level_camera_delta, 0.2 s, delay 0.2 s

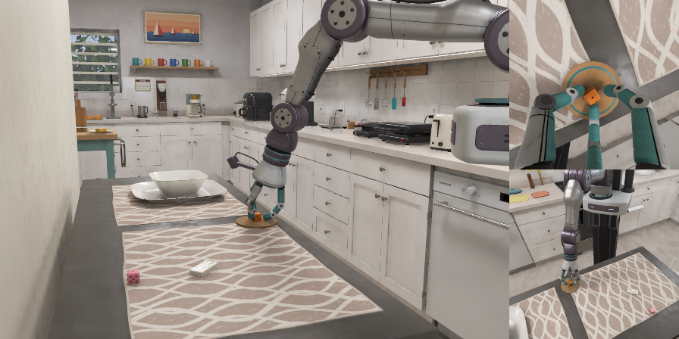R 7 264 1005, -29 94 16, 56 3 83, 29, tips 0 -22 123, 18 11 123, -18 11 123. Camera 291, 0 16 99, 100 0 0

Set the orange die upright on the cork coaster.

R503474499500500500524t500487501i512507500m488507500
